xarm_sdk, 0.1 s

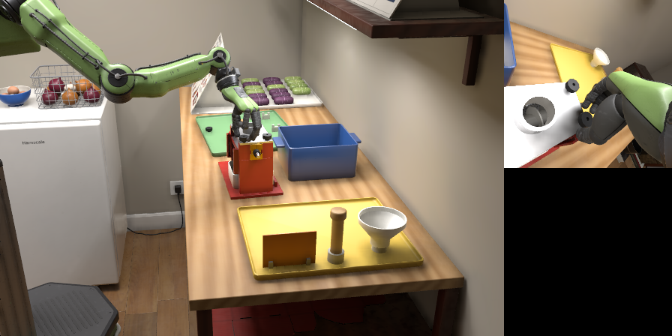R 501 -592 194, -14 -5 -99, 24 -97 1, 35, tips 15 22 124, 24 72 125, 6 72 125, -10 40 66. Base. Camera -390 -1823 763, 55 73 -40, 80 -60 -1
arm.set_servo_cartesian([501.4, -592.0, 194.5, 179.3, 8.4, 13.6])
arm.set_gripper_position(310)
arm.move_thumb(14.9, 21.8, 124.3)
arm.move_index(23.8, 72.1, 125.2)
arm.move_middle(6.0, 71.6, 125.4)
arm.move_ring(-10.0, 39.9, 65.8)
base.move(0.0, 0.0, 0.0)

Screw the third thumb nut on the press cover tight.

arm.set_servo_cartesian([501.4, -590.8, 194.2, 179.2, 8.4, 13.5])
arm.set_gripper_position(224)
arm.move_thumb(14.9, 26.8, 124.3)
arm.move_index(23.8, 67.2, 125.2)
arm.move_middle(6.0, 67.1, 125.4)
arm.move_ring(-9.9, 39.9, 65.9)
